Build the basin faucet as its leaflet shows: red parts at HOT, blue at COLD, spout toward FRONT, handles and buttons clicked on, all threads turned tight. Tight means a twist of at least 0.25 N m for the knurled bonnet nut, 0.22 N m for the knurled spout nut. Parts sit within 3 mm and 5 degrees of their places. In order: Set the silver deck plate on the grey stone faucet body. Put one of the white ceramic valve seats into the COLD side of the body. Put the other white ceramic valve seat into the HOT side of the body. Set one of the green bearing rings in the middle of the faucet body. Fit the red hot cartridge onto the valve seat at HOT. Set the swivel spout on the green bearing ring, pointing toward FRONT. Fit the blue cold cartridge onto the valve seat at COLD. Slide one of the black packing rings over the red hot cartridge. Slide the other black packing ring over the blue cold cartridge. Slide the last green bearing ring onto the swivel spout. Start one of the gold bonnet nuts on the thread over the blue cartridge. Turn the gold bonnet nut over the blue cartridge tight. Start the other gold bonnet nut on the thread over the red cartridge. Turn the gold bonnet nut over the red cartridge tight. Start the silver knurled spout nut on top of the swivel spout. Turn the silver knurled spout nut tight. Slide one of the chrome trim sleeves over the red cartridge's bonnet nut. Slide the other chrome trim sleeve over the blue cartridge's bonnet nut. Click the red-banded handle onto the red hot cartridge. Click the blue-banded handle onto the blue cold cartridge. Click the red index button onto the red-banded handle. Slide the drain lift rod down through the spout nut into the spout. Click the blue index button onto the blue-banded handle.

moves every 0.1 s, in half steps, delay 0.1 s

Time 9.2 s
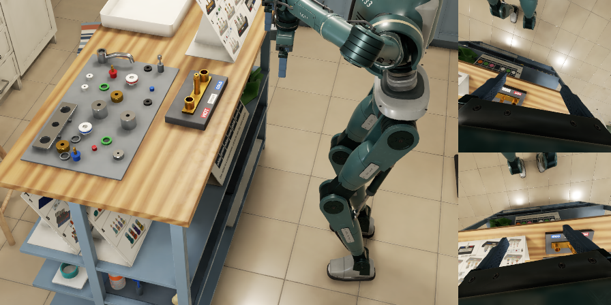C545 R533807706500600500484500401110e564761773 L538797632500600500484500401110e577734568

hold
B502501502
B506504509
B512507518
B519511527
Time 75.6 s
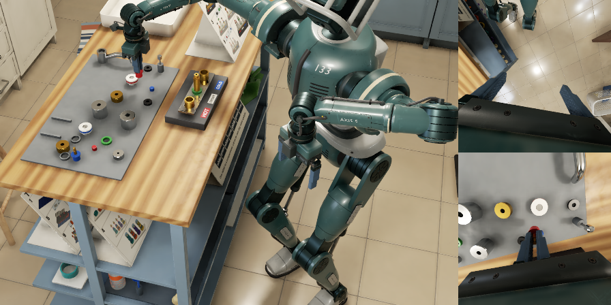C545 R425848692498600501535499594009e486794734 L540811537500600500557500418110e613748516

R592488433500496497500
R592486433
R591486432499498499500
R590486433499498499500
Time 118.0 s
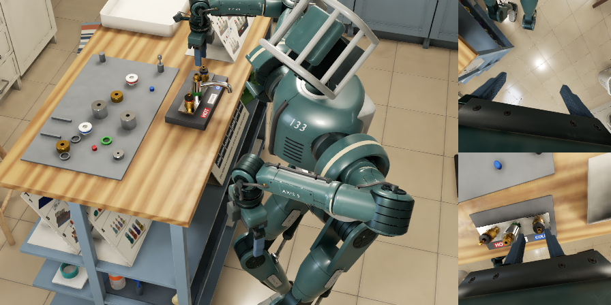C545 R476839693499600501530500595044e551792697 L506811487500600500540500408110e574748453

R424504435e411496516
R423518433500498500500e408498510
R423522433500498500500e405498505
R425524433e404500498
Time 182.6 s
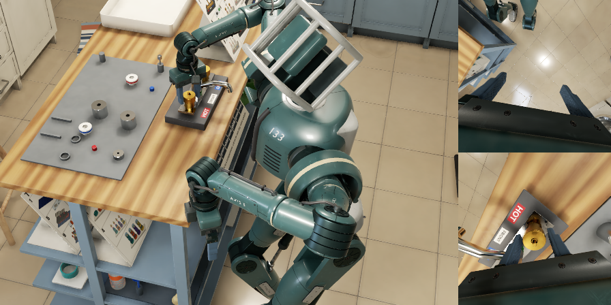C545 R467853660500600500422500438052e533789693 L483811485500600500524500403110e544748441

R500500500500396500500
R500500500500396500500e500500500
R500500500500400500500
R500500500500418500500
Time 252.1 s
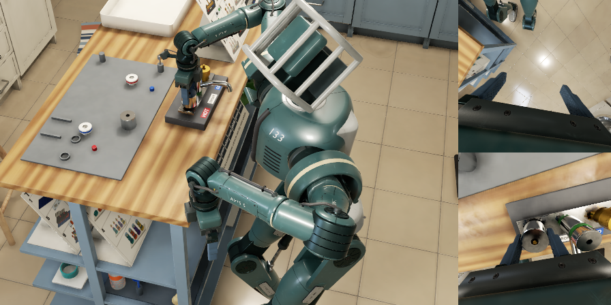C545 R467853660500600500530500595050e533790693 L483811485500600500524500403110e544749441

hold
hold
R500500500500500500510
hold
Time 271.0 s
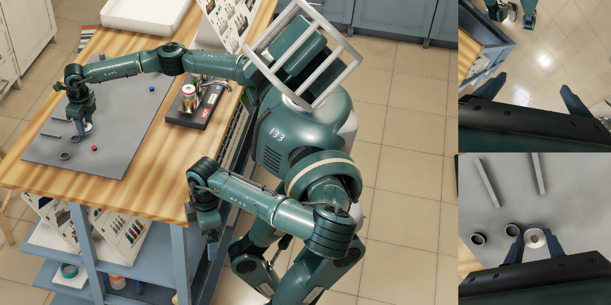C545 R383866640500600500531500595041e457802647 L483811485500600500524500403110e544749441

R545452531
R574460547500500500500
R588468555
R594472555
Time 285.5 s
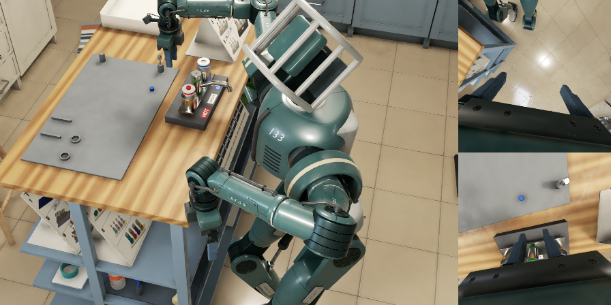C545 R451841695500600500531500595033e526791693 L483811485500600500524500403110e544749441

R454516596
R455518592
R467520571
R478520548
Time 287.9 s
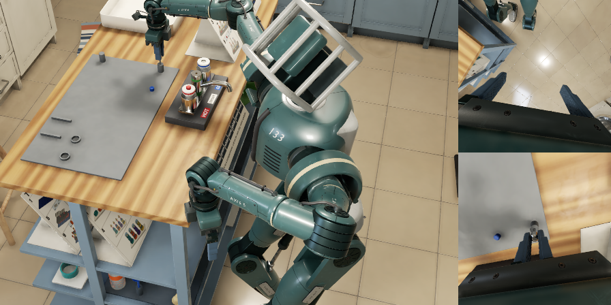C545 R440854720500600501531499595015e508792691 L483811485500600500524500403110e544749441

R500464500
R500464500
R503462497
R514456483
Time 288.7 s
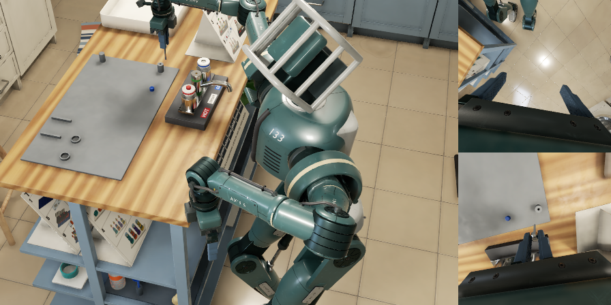C545 R447836710500600501531499595015e517790693 L483812485500600500524500403110e544749441

R564462423e564502502
R565464421e559494498
R565464421e559480495
R564464423e559464492
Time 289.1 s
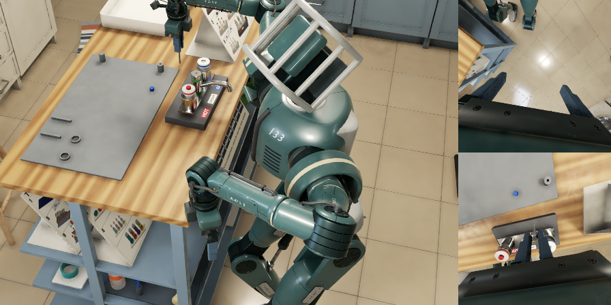C545 R461828694499600501531499595015e532791693 L483811485500600500524500403110e544749441

R560468427e555454488
R546480442e545456487
R531494458e531474490
R516500477
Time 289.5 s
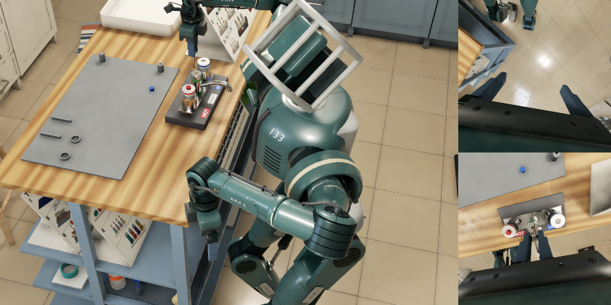C545 R472822680500600502531499595015e543782691 L483811485500600500524500403110e544749441

hold
hold
hold
R500512500
R499524501
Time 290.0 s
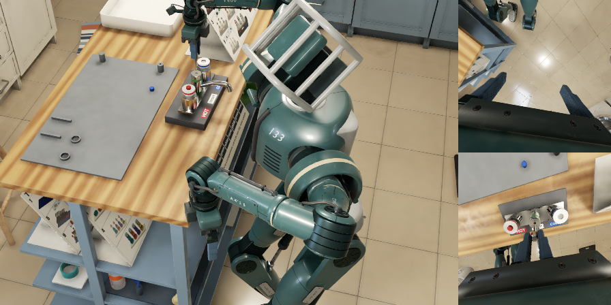C545 R473823678500600501531499595015e545781690 L483811485500600500524500403110e544749441

R499528501
R500526500
R501534499
R500542500
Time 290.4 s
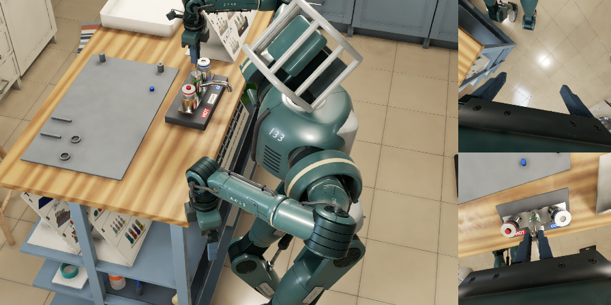C545 R473828678500600501531499595015e546781690 L483811485500600500524500403110e544749441

R499542501
R500538500
R500528500e501508501
R500518500
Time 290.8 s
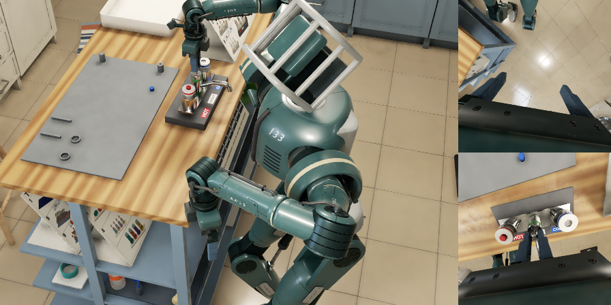C545 R473837678500600500531499595015e546780690 L483811485500600500524500403110e544749441

R500510500
hold
hold
R500500500500500500510
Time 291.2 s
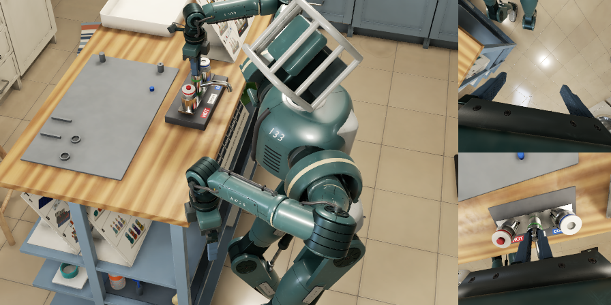C545 R473839678500600500531500595015e546781690 L483811485500600500524500403110e544749441

hold
hold
hold
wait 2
R496480502
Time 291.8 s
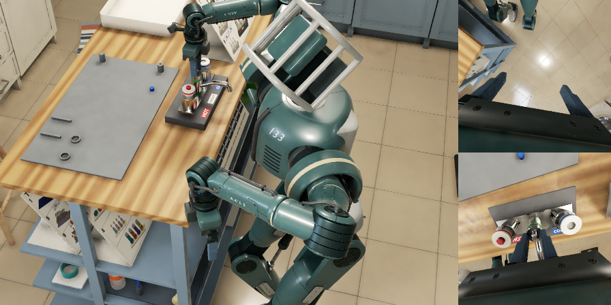C545 R473839678500600500531500595025e546781690 L483811485500600500524500403110e544749441

R485466505500500500507
R457492514
R429530524
R418550530
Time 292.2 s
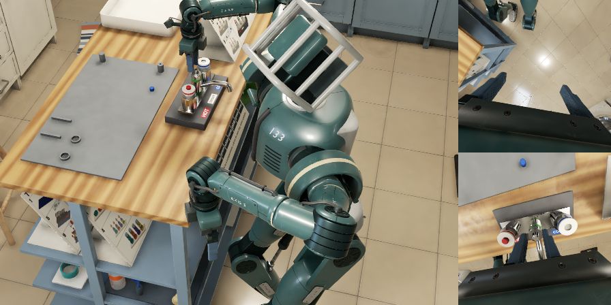C545 R469836679500600501531500595032e542782691 L483811485500600500524500403110e544749441

R416554531
R418556530500500500500
R416556529
R418556530
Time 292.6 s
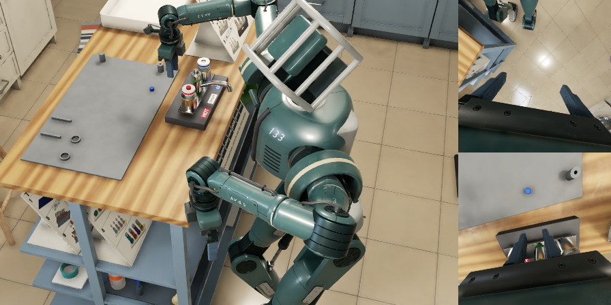C545 R451847686501600500531500595032e524785693 L483811485500600500524500403110e544749441

R425554528500500503500
R444546519
R464536513
R483520506
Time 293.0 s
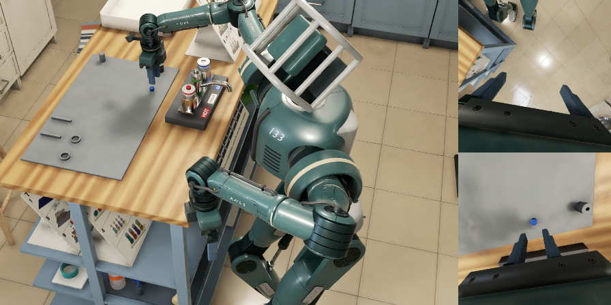C545 R436858692500600499531501595032e509791691 L483811485500600500524500403110e544749441

hold
hold
R500500500
R499502501
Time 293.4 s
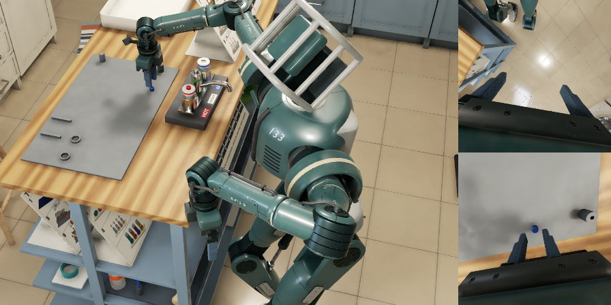C545 R434861692500600500530500595032e506792691 L483811485500600500524500403110e544749441

R499516501
R500530500503500500500
R500532500
R500526500500500500468
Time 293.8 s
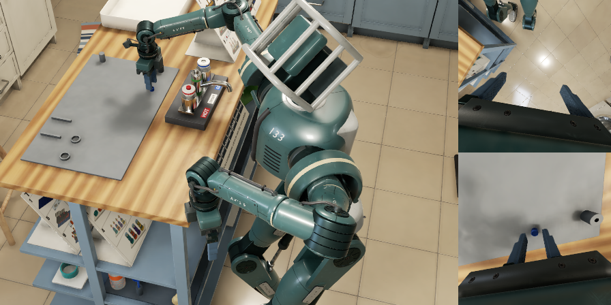C545 R433865693500600501530499595032e506792690 L483811485500600500524500403110e544749441

R501516501
R500508500
hold
hold
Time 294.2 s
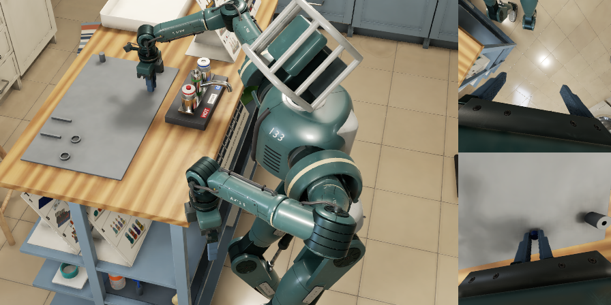C545 R433868693500600501530499595015e505793690 L483811485500600500524500403110e544749441

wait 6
R500502500
hold
hold
R500482500
R506460500
R524440503
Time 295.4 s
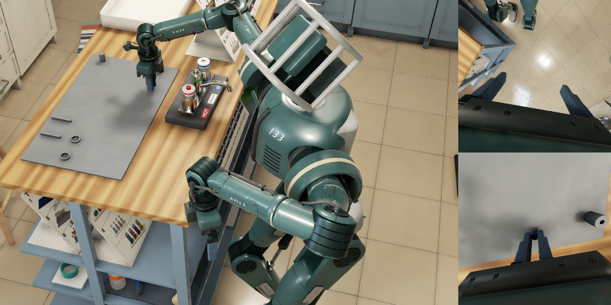C545 R433865693500600500530500595014e505793690 L483811485500600500524500403110e544749441

R545432504
R565434506e570478513
R578442507e581482510
R584450507e584476504
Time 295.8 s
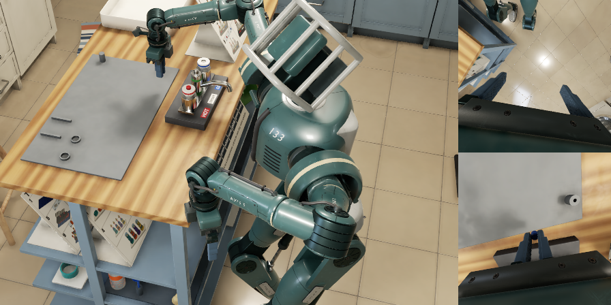C545 R445852693499600501531499595014e516788693 L483811485500600500524500403110e544749441

R585452505e583474498
R587450507e585480494
R584450507
R584456507
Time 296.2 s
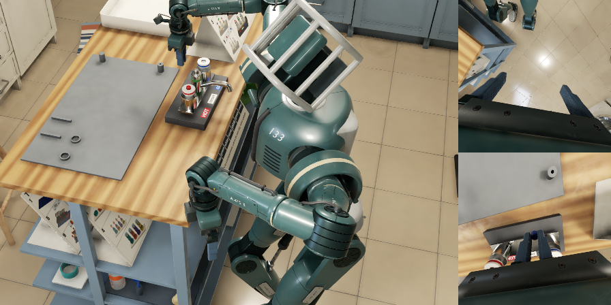C545 R463841695499600501531499595014e535783692 L483811485500600500524500403110e544749441

R578464507
R560486506
R537508504
R516514501
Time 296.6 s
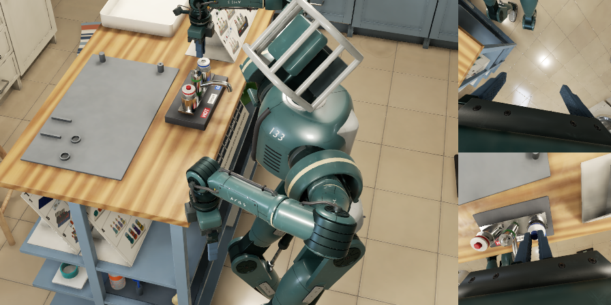C545 R478835696500600501531500595014e551780689 L483811485500600500524500403110e544748441

hold
R500500500
hold
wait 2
R500512500
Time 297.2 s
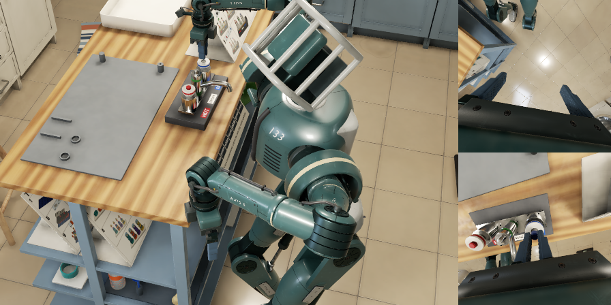C545 R479837696500600500531500595014e553779688 L483811485500600500524500403110e544748441

R500524500
R500524500e499510501
R500518500
R500516500
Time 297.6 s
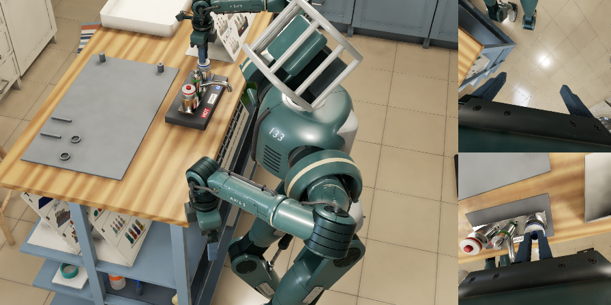C545 R479841696500600500531500595014e552780688 L483811485500600500524500403110e544749441

R500514500
R500516500
hold
hold
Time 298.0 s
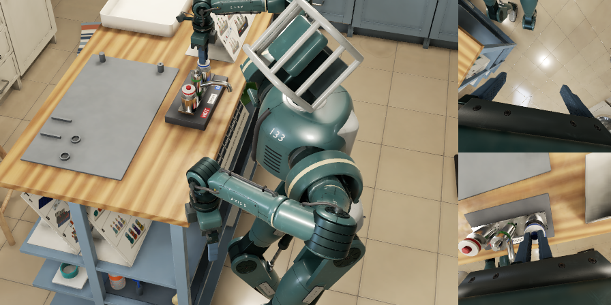C545 R479841696500600501531500595014e553781688 L483811485500600500524500403110e544749441

R499510501
R499508501
R500506500
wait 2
R499506501500500500516
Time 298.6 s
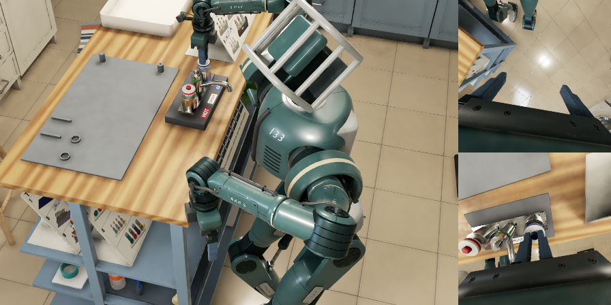C545 R479841696500600500531500595014e553781688 L483811485500600500524500403110e544749441

hold
R500504500
hold
hold
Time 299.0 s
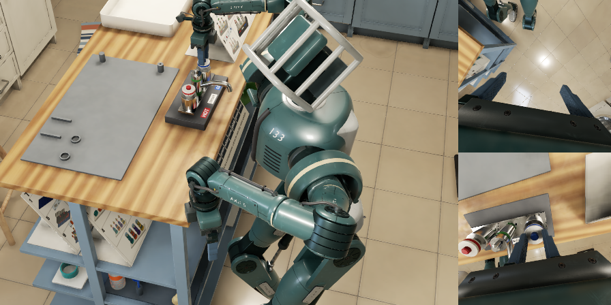C545 R479841696500600501531500595030e553781688 L483811485500600500524500403110e544749441

hold
R496482502
R486462503500500500540
R459454514
R433458525
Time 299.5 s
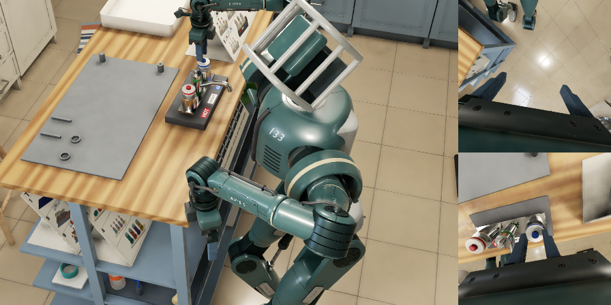C545 R477836697500600501531499595035e552780688 L483811485500600500524500403110e544749441

R416464531
R411468532e404520518
R411468532
R412468533
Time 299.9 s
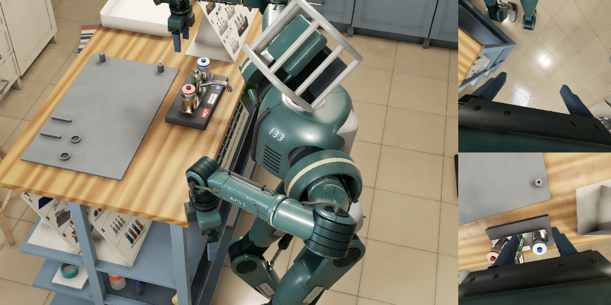C545 R459828703500600500531500595070e534782692 L483811485500600500524500403110e544749441

R415470533
R419474531
R437488524500498500500
R455500516
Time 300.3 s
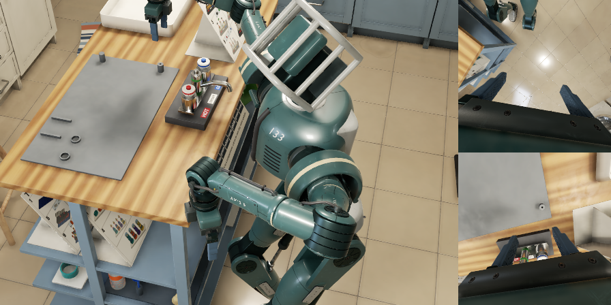C545 R441822710500600500531500595070e512787692 L483811485500600500524500403110e544749441

R478502509
hold
hold
hold
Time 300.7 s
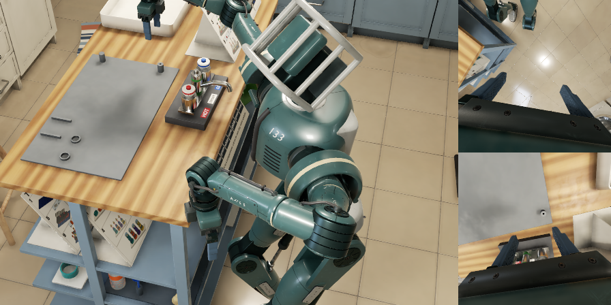C545 R437822712500600500530500595070e504790690 L483811485500600500524500403110e544749441

hold
hold
hold
hold
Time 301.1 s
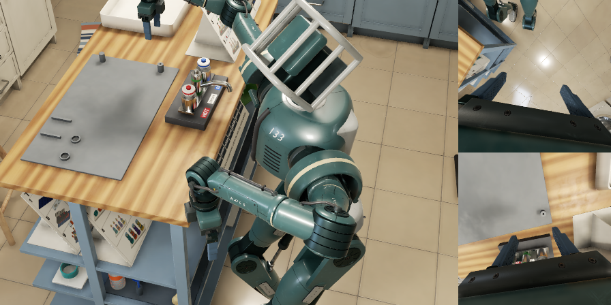C545 R437822712500600501530499595070e505790690 L483811485500600500524500403110e544749441

hold
hold
hold
hold
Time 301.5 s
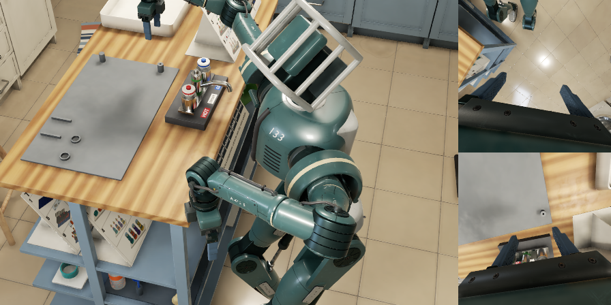C545 R437822712500600501530499595070e505790690 L483811485500600500524500403110e544749441

done
